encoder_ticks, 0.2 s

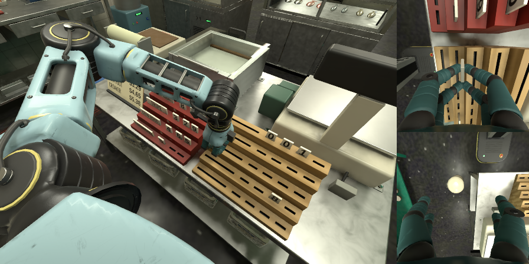R joints 10 118 2 105 -60 95 105, 375 -426 340, 0 0 -100, 0 100 0, 112, tips 19 -66 131, 19 66 131, -19 66 131, -19 -66 131. L joints 106 59 -116 129 -101 76 71, 405 210 134, 16 7 -98, 99 0 16, 0, tips 19 7 130, 19 -9 131, -19 -6 130, -19 5 130. Torso joints 803. Base. Head 39 50. Camera 113 47 598, 50 40 -77, 63 -78 0
2166,3385,2072,3248,1365,3126,3240,112,19,-66,131,19,66,131,-19,66,131,-19,-66,131,3260,2718,734,3513,900,2918,2851,0,19,7,130,19,-9,131,-19,-6,130,-19,5,130,803,0,0,2048,2491,2618

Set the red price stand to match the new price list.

2166,3386,2073,3249,1365,3126,3240,112,19,-66,131,19,66,131,-19,66,131,-19,-66,131,3263,2884,689,3567,845,2943,2752,0,19,-3,125,19,10,121,-19,11,121,-19,-12,121,803,0,0,2048,2491,2618
